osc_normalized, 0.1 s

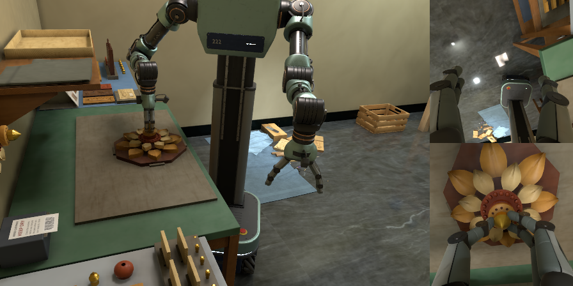R 278 -323 116, 0 -1 -100, 93 36 0, 19, tips 0 -19 146, 12 18 146, -12 16 146. L 656 236 161, 0 0 -100, 0 -100 0, 126, tips 0 75 145, 12 -74 147, -12 -74 147. Base. Camera 1506 77 720, -88 -9 -47, -13 99 5

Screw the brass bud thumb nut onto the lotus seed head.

[-0.003, 0.001, 0.003, 0.007, 0.000, -0.342, 0.93, 0.000, 0.000, 0.000, 0.000, 0.000, 0.000, 0.000, 0.000, 0.000, 0.000, 0.000, 0.000, 0.000, 0.000, 0.000, -1.00, 0.000, 0.000, 0.000, 0.000, 0.000, 0.000, 0.000, 0.000, 0.000, 0.000, 0.000, 0.000]
